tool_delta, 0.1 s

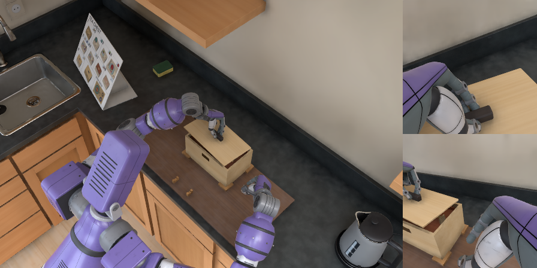R 176 1362 811, -47 81 35, 59 0 81, 11, tips 15 28 125, 15 66 125, 7 43 74, -10 40 66. L 76 1390 1085, 14 95 -28, -71 -10 -69, 11, tips 14 -31 125, 23 -56 126, 6 -58 125, -10 -43 55. Base. Camera 1596, 0 79 61, 100 -1 0

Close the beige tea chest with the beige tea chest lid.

R500500500500500500501t500500500i500501501m500501499r500500500 L499499501501500499489t502486496i498509497m500506498r500500500 B500500500
